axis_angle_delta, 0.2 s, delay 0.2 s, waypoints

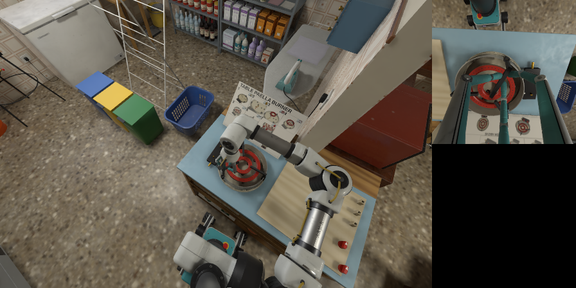R 415 125 964, 0 0 -100, 56 83 0, 15, tips 0 -10 199, 13 8 200, -14 7 199. Base. Camera 108 28 1798, 42 22 -88, 47 -88 0

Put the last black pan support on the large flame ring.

position: -0.1 0.0 -1.5; rotation: 0.76 -0.22 0.61 0.2; gripper: 0.1; thumb: 0.0 1.1 -0.4; index: -0.4 -0.9 -0.2; middle: 0.3 -0.9 -0.2
base: 0.0 0.0 0.0
